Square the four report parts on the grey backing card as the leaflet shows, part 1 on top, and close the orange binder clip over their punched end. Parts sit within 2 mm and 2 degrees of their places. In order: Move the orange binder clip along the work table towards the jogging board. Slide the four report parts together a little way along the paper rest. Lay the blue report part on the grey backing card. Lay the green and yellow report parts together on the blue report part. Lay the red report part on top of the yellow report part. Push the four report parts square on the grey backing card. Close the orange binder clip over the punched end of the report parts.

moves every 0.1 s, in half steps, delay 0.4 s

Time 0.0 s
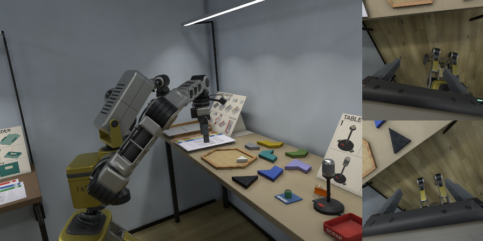C512 R512582549500600500504500400110e479541487 L472582618500600500504500400110e407544645

hold
B501500498
B503500491
B506500482
B508500472
L502500499 B511500464
R499500498 B514499456
B517499448
R501500498 L501500498 B518499441
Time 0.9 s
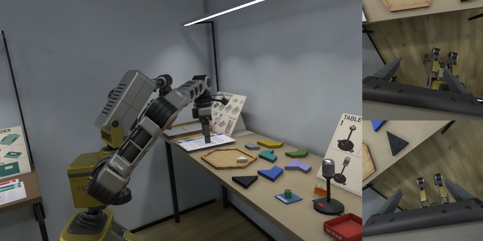C512 R515582546500600500500500400110e478541485 L476582616500600500500500400110e411544646

B520499435
B522499430
B523498426
B524498423
B525498420
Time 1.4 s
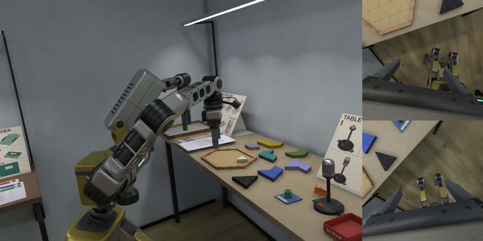C512 R523582526500600500481500402110e476540474 L499582602500600500481500402110e438544644

B526498418
B526498418
R499500498 L499500498 B525498419
B524498420
B524498423
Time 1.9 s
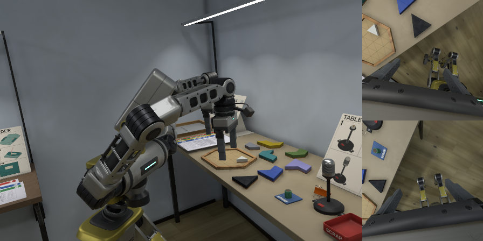C512 R528582493500600500454500411110e469540457 L527582573500600500454500411110e480544631

B523499427
B521499432
B519499437
B518499443
L501500502 B516499450
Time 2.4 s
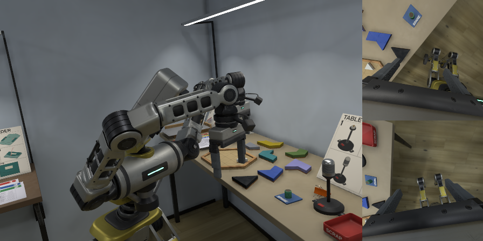C512 R523582459500600500429500429110e456541442 L546582535500600500429500429110e519544604

R501500502 B513499458
B510500467
B507500476
R502500501 L501500502 B505500484
hold
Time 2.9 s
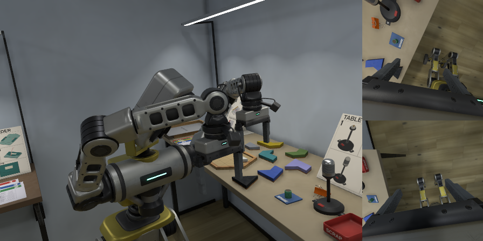C512 R514582436500600500416500446110e444541434 L552582506500600500416500446110e542544577

hold
R501500502 L501500502
hold
hold
L520504511500484500497
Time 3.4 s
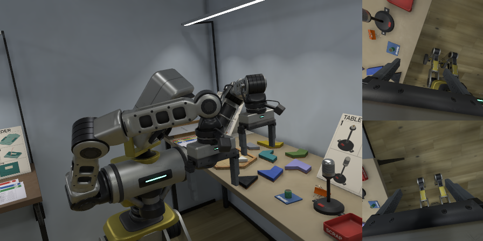C512 R510582429500600500412500452110e439541432 L553582497500600500412500452110e549544567

L540508524500468500494
L547510529500462500500
L545508527500462500497e493510519
L545508527500462500500e490506515
L547508529500462500497
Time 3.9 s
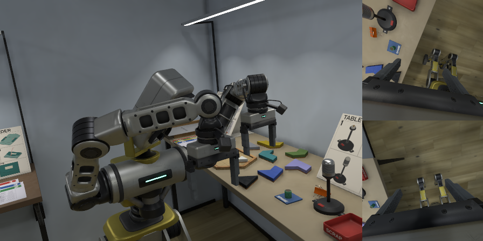C512 R510582430500600500412500452110e439541432 L556583499500600500417500445104e548545568

L547508529500460500500
L545510529502462499497
L545510529501462498500
L547508527499462498497e489496505
L547508527500462500500
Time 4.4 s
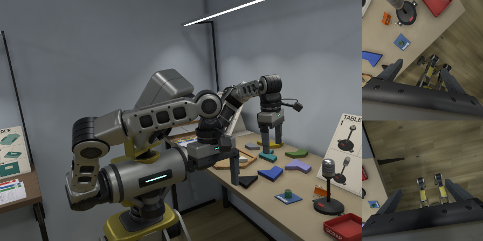C512 R510582430500600500412500452110e439541432 L568585506499600499442499419098e547549573

L545508529502462499497
L545510529502462499500
L545508527500462500497
L547508527499462498500
L547508527499462498497
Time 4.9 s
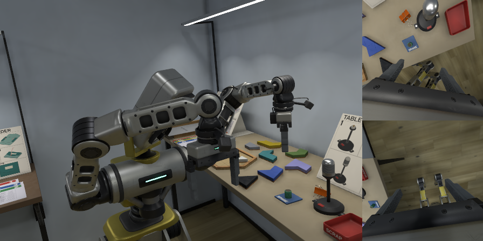C512 R510582430500600500412500452110e439541432 L581588514499600500474499403089e546549575

L545510529500462500500e502492491
L547510529502462499500
L547508527502462499500
L545510527500462500495
L545516527500464500500
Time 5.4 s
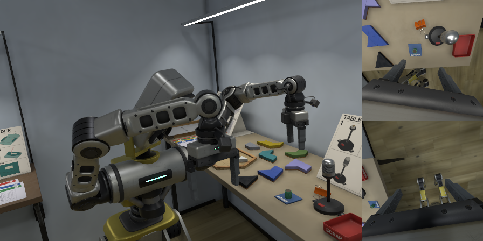C512 R510582430500600500412500452110e439541432 L593590522500600499510499401083e546549575

L544522523499468498500
L542534518499474498500
L540546516502480499500
L538562510502488499500
L537572507500492500500
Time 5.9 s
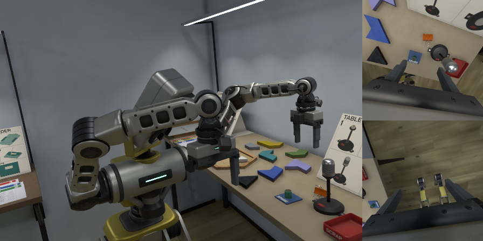C512 R510582430500600500412500452110e439541432 L606594529499600500544500410078e548548572

L532576504e526524495
L527570501
L516550500
L510528499
L504510501
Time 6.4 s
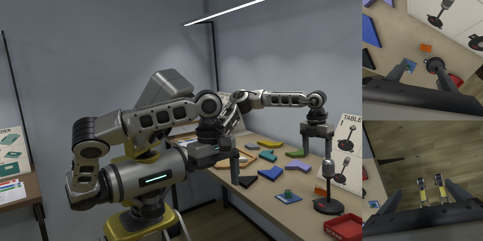C512 R510582430500600500412500452110e439541432 L616609532499600500556500417078e555554570

hold
hold
hold
L500530500
L500562500
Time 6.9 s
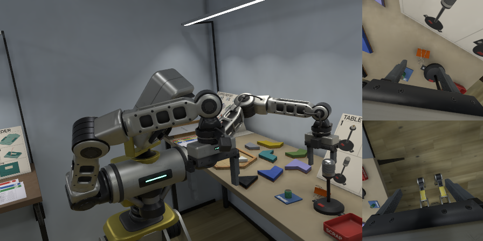C512 R510582430500600500412500452110e439541432 L620619532500600500556500417078e559558570

L500576500
L502574499
L502572499
L500568500
L500552500
L500536500
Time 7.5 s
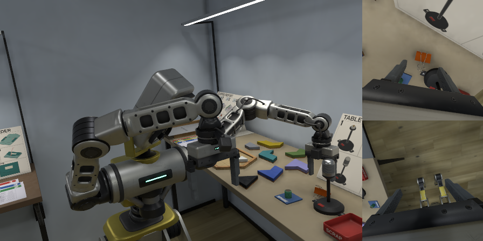C512 R510582430500600500412500452110e439541432 L620631532500600500556500417078e560561570

L500518500
hold
L500500500
L500500500500502500460
L500500500500502500460
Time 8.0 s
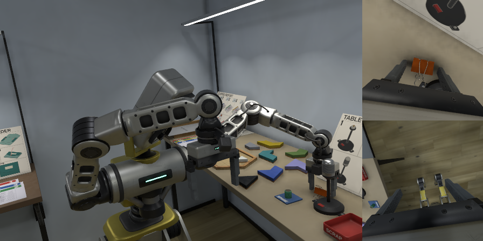C512 R510582430500600500412500452110e439541432 L620645532499600500556500417078e564566570

L500500500500500500463
hold
hold
hold
hold
hold
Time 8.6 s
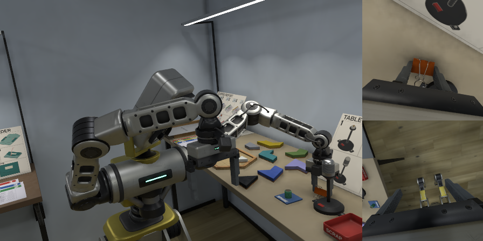C512 R510582430500600500412500452110e439541432 L620646532500600500556500417050e564566570

L498472499
L496446499
L498426499
L500422500
L502418501
L500416500
L502416499
L502422501
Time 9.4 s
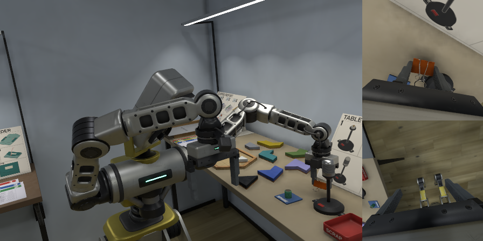C512 R510582430500600500412500452110e439541432 L620636532500600500556500417050e561563570

L500452500
hold
hold
hold
hold
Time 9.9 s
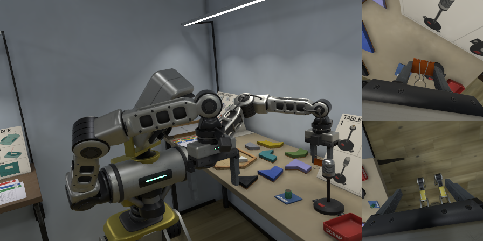C512 R510582430500600500412500452110e439541432 L620613532500600500556500417050e559557569

hold
B498500500
B492500500
B483500501
B473500501
B464500501
B457500501
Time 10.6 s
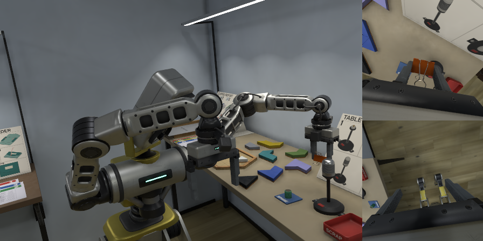C512 R510582430500600500412500452110e439541432 L620612532500600500556500417050e558556569

B450500501
B444500501
B439500501
B435500502
B432500502
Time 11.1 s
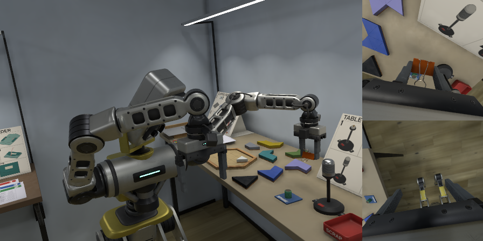C512 R503582444500600500413500451110e432541445 L612612546500600500556500417050e551557583

B431500502
B431500501
B432500501
B433500502
B436500502
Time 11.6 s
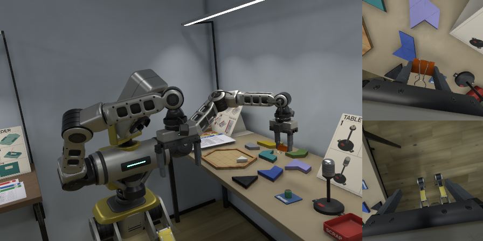C512 R487582473500600500413500451110e416541475 L596612576500600500556500417050e534557613

B441500501
B447500501
B454499501
B461499501
B468500501
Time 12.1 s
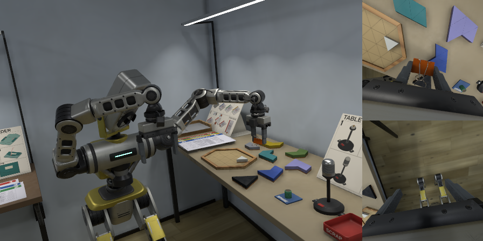C512 R469582506500600500413500450110e398541507 L577612610500600500557500418050e515557646

B477501501
B486500500
B494500501
B495500508
B490500520
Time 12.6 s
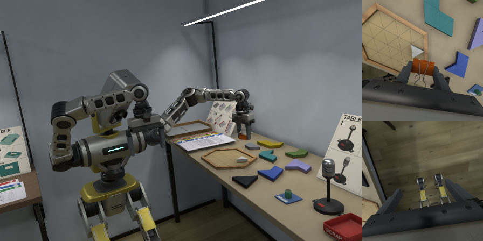C512 R457582527500600500413500450110e387541527 L565611631500600500557500418050e503557667

L501500504 B481499533
R499498504 L499498504 B474499546
B468498556
L499500502 B463498565
R501500502 B460498571
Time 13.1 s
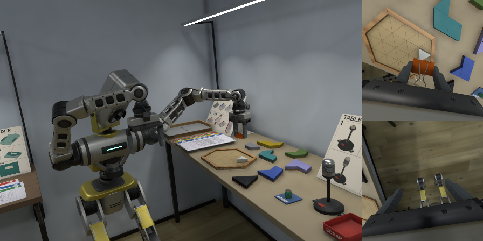C512 R457583533500600500415500448110e386541532 L562612640499600500559501420050e499556674

L499498502 B458497574
L501500502 B458497575
B459497574
B461497570
B465498564
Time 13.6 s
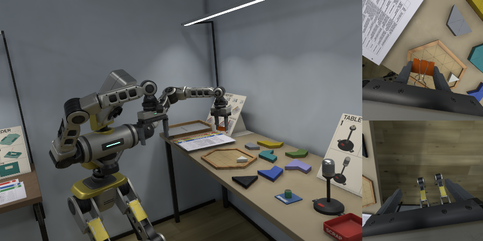C512 R462582562500600500428500431110e394541545 L541612690500600500575500434050e472557709

B470498555
R501500498 L501500498 B475499545
B482500533
L501500498 B489500519
R501502498 L503500497
